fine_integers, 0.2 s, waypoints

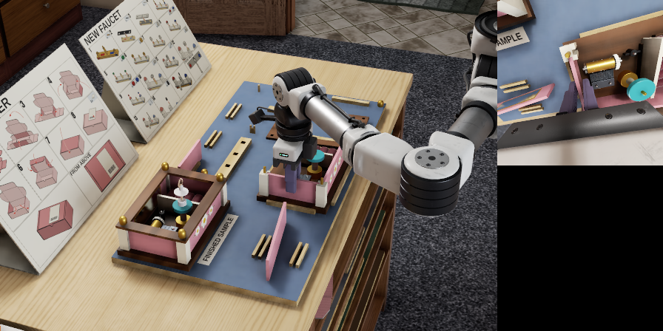R 572 207 66, 0 0 -100, 18 -98 0, 12. Base. Camera -72 1401 1060, 44 -69 -57, -86 -52 -2
57200,20728,6600,31283,2819,-1,1205,0,0,0

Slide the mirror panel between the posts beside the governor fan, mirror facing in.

57167,20812,8564,31287,2783,43,1905,75,-49,0
